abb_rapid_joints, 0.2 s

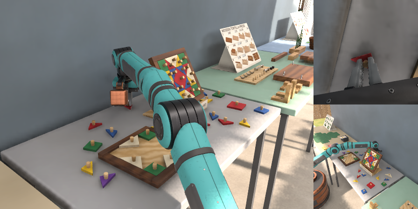R joints 66 51 39 -6 80 -149, 480 -993 24, -2 -20 -98, -99 10 0, 12. Base. Camera 284 209 526, 5 -92 -39, -100 -6 1
MoveAbsJ [65.9,50.8,39.2,-6.0,79.6,-149.5], vmax, fine, tool0;
g_MoveTo 11.6;
Set_base [0.0,0.0,0.0];

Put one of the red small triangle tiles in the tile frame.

MoveAbsJ [65.9,50.9,38.9,-5.9,79.8,-149.5], vmax, fine, tool0;
g_MoveTo 0.0;
